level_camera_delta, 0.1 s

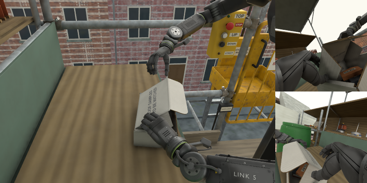R 98 369 692, 3 77 -64, -78 -38 -49, 50, tips 13 8 105, 17 71 105, 3 70 105, -11 71 102, -23 72 92. L 58 442 467, -30 59 75, 53 76 -39, 33, tips 12 -22 104, 18 -68 105, 4 -65 105, -11 -60 102, -23 -62 92. Base. Camera 559, 1 56 83, 100 -1 0

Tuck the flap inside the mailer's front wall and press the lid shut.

R513472500504490464499t500500499i500500500r500500500l500500500 L500503500500500500501t500504501i500502500m500503500r500500500l500500500 B500500500
